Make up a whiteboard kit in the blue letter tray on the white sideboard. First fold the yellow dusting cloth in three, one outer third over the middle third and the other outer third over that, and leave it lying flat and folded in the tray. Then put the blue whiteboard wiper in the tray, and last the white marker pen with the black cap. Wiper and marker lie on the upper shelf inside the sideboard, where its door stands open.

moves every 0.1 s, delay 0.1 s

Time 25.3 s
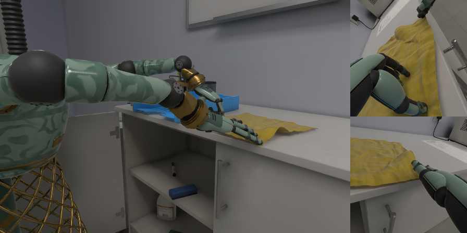C512 R523544377514584553598494483025t547587563i523620581m504629586e452501324 L524539417502600499412502547036t511494604i512427606m505463563e455500454

R488495488m494496504 L499493500
R484487483500499502500 L498483500500499499500
R482479479501496501500m501500500 L495479501499495499500t501495500i500507500
R482477474500494500500m504503497 L493483503499489500500i500511500
R484477471500491500500m505503497 L493488505500485500500t501496500i500511500
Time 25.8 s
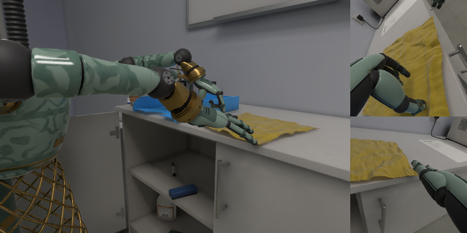C512 R517537367510584553599496488024t547587563i523620581m500627588e443498313 L524532418502600498408503539028t512489604i512432606m505463563e454496455

R485478470500490501500 L493492506500483500500t500497500i500505500
R487480473500490500500m502501499 L493496506499482500500t500497500i500502499e498496503
R488482478500490500500 L493497505499482500500t500497500
R490485484499492500500m500501499 L494499505500482501500t501496500i501506499
R492489489499494500500m500501498 L494500505500482501500t501484497i502518496m500500498
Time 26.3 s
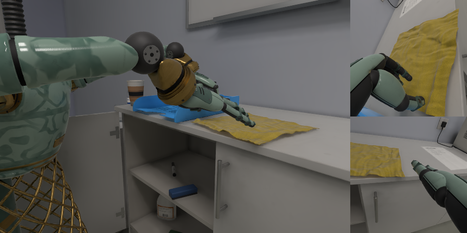C512 R510526353500584555600496505025t547587563i523620581m504629586e436499306 L521529420502600499400502506021t513485604i513439605m505463563e452491456

R493491491500494500500 L494502504500483500500t500496500i500503500m500500499
R494491492500495500500 L494502504500483500500t500502500i500494501m499500500
R495492493500495500500m500501498 L494502504499482500500t500507501i499489502m500500501
R494492494500495500500m500501499 L495502504499482500500
R494492494499495500500m500502498 L495503504500482501500
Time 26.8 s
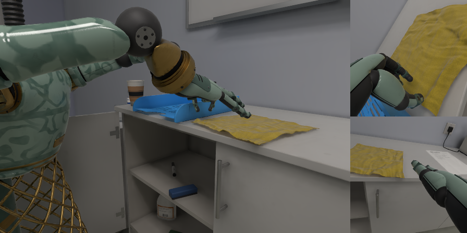C512 R507521348495584554599496515024t547587563i523620581m504628588e434499305 L519530422502600499404502473019t513482604i513439605m505463562e451488453

R495492493499495500500m500502497 L495503504500482501500
R494492493500495500500m500502497 L494502504499482500500
R494492494500495500500 L494502504499482500500
R495493496500497500500m500501498 L495502503500487500500e504507488
L497501502500494500500
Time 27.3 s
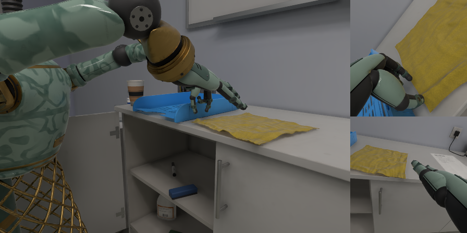C512 R504517344490584554597497524024t547587563i523620581m504628587e434498306 L517531423502600499417501444020t513483604i513438605m505463562e452488447

hold
R499500501
hold
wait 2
R498500503 L497501502
L496501502
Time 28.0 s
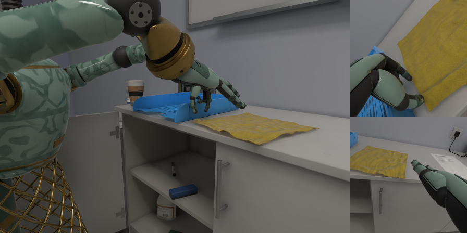C512 R504517345490584554597497524024t547587563i523620581m504627588e435498306 L517532424502600499418501443020t513483604i513438605m505463562e452489447

hold
hold
hold
R498500501 L499505501501500501500
L499511501501501502500
L499513501501501502500
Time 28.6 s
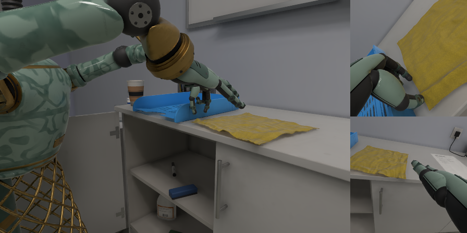C512 R504517345490584554597497524024t547587563i523620581m504627588e434498306 L517533424501600500418500443020t513483604i513438605m505463562e453490447

L499511502501501501500
L498507502
hold
L498500501
hold
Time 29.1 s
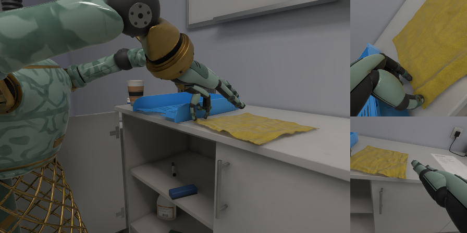C512 R504517345490584554597497524024t547587563i523620581m504627588e434498306 L517537424499600501417500444020t513483604i513438605m505463562e453491447

hold
L498503501
L498505501
L498505501501501500500
L498505501
L498506501500500500500
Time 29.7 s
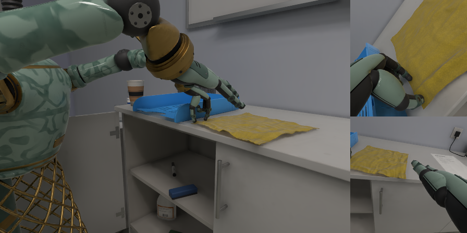C512 R504517345490584554597497524024t547587563i523620581m504627588e434498306 L517539424499600502417500445020t513483604i513438605m505463562e453492447

L498506501
L499500501
hold
hold
hold
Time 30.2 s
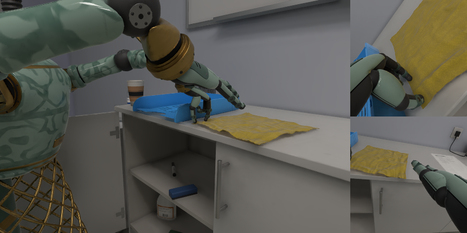C512 R504517345490584554597497524024t547587563i523620581m504627588e435498306 L517539424499600502417500445020t513483604i513438605m505463562e453492446

Lt500500501
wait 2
L498502501
L498503501t500494500i500504500
L499503502
L500503503t500494499i500504500
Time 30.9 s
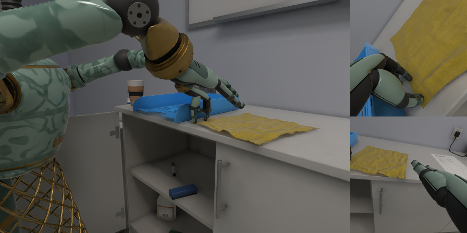C512 R504517345490584554597497524024t547587563i523620581m504627588e434498306 L517539424499600501417500445015t513480605i513440605m505463562e453492446

L501504503t500494499i500504500
L501503503i500504500
L501503503i500504500
L501503503t500497500i500504500
L501503503i500504500
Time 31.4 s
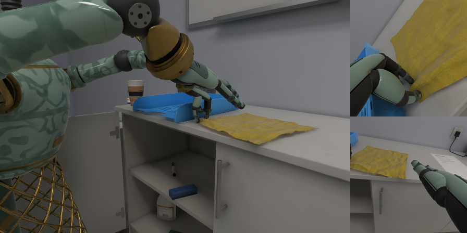C512 R504517345490584554597497524024t547587563i523620581m504627588e435498306 L518539425499600502417500445007t513475604i513447605m505463562e454492446

L501503503t500497500
L501503503t500497500i500503500
Lt500497500i500503500
L501503502t500497501i500503501
L501503503t500496500i500503500
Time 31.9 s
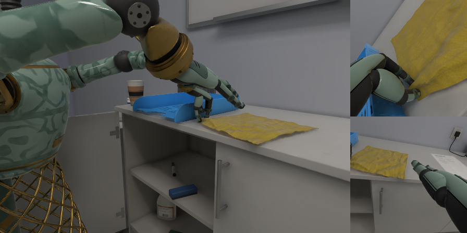C512 R504517345490584554597497524024t547587563i523620581m504627588e435498306 L519539426499600502417500445001t512471604i513452605m505463562e454493446

L500503502t500495500i500504500
L500501501500501499500t500494500i500505500
L500489498500505495500t500494500
L502477495500509490500t501493500i501505499
L505472490500511488500t501491499i501507498
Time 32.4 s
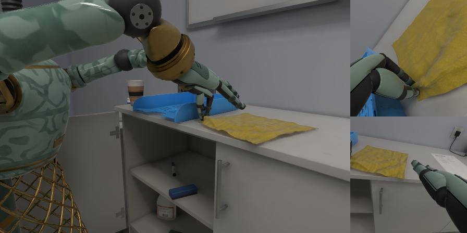C512 R505517345490584553597497524024t547587563i523620581m504627588e435498306 L521534425506600501413506451000t512468606i514455606m505463562e452490448

L508474486500511487500i501505498
L510479483500512487500t501488496i502512496m500500499
L512485481501512487500t502482494i503517493m500500497
L514492479501511487500t502479493i503519492e504509492
L514498478500511487500m500500497
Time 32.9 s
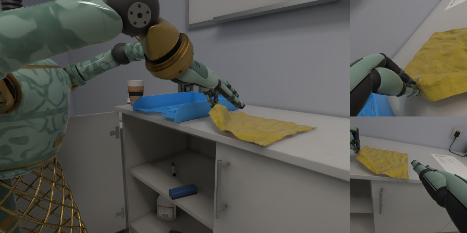C512 R504517345490584554597497524024t547587563i523620581m504627588e434498306 L529524413532595498409530472000t513467606i515455606m505463560e452487447

L513503476500510488500m500500497
L511505475500509490500
L510508474499508492500m500500497
L509512477499506494500
L506515484498504497500m500500498
